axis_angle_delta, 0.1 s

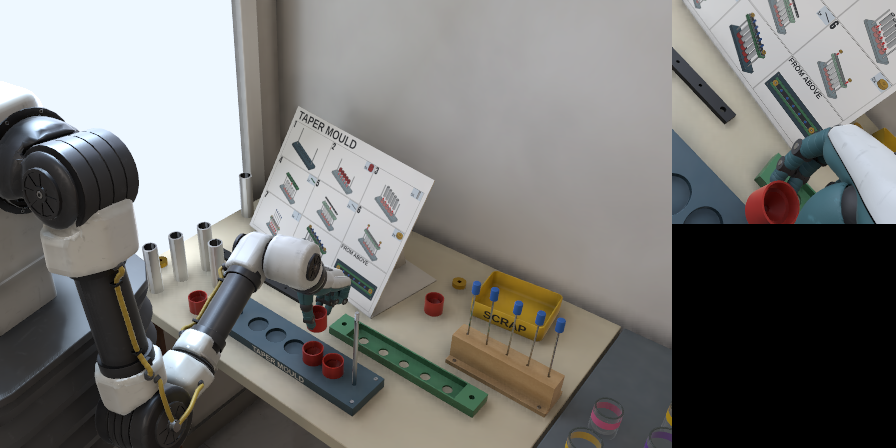R 389 -264 872, 0 -1 -100, 100 6 0, 31, tips 15 23 124, 24 69 125, 6 68 125, -10 42 56, -22 42 51. Base. Camera -439 -762 1729, 72 40 -56, 50 -87 1

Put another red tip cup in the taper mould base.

position: -2.4 2.4 -0.3; rotation: 0.03 0.01 1.00 9.0; gripper: 1.6; thumb: 0.1 1.1 -0.3; index: -0.2 -0.6 -0.2; middle: 0.0 -0.5 -0.2; ring: 0.0 0.0 0.0; little: 0.1 -0.1 0.1
base: 0.0 0.0 0.0
